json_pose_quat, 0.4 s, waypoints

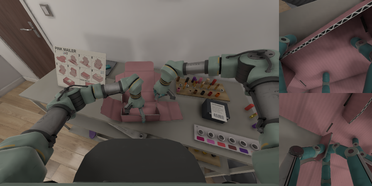R 542 -116 72, 12 14 -98, -5 99 13, 0, tips 0 -9 142, 5 4 142, -4 4 141. L 455 11 21, -10 -7 -99, 0 100 -7, 117, tips 0 65 147, 64 -35 145, -55 -30 147. Base. Head 0 49. Camera 99 0 615, 66 0 -75, 0 -100 0
{"right": {"position": [0.542, -0.116, 0.072], "rotation": [0.059, -0.019, 0.996, 0.067], "gripper": 0.000, "thumb": [0.000, -0.009, 0.142], "index": [0.005, 0.004, 0.142], "middle": [-0.004, 0.004, 0.141]}, "left": {"position": [0.455, 0.011, 0.021], "rotation": [0.048, -0.003, -0.998, 0.033], "gripper": 0.117, "thumb": [0.000, 0.065, 0.147], "index": [0.064, -0.035, 0.145], "middle": [-0.055, -0.030, 0.147]}, "base": [0.000, 0.000, 0.000], "head": [0.003, 0.851]}

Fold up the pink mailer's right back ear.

{"right": {"position": [0.544, -0.114, 0.069], "rotation": [0.054, -0.021, 0.996, 0.070], "gripper": 0.020, "thumb": [0.000, 0.009, 0.130], "index": [-0.017, -0.009, 0.123], "middle": [0.017, -0.009, 0.123]}, "left": {"position": [0.453, 0.014, 0.005], "rotation": [0.058, 0.001, -0.998, 0.032], "gripper": 0.120, "thumb": [0.000, 0.069, 0.147], "index": [0.056, -0.033, 0.148], "middle": [-0.058, -0.033, 0.147]}, "base": [-0.001, 0.000, 0.000], "head": [0.015, 0.849]}
